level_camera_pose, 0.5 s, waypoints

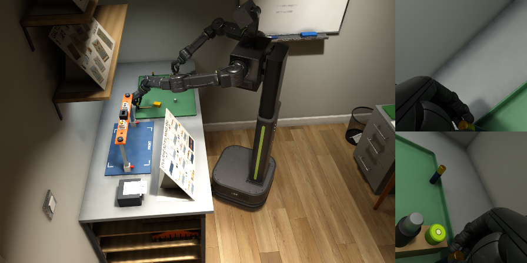R -182 1334 2028, 0 100 1, -78 0 63, 6, tips 13 31 104, 20 48 105, 4 49 105, -8 33 49, -18 33 45. L -416 1334 1663, 0 100 0, 99 0 11, 6, tips 13 -29 104, 20 -46 105, 6 -49 106, -8 -33 49, -18 -33 44. Base. Camera 1386, -1 69 72, 100 2 0
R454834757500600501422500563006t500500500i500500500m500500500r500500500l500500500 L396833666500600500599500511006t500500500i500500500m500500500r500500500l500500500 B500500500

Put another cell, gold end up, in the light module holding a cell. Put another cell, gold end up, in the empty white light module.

R456826756500600501422500562000t501513496i498494497m500493497r499502498l500501498 L396826666500600500600500509000t501487496i498506498m500508497r500499498l500499499
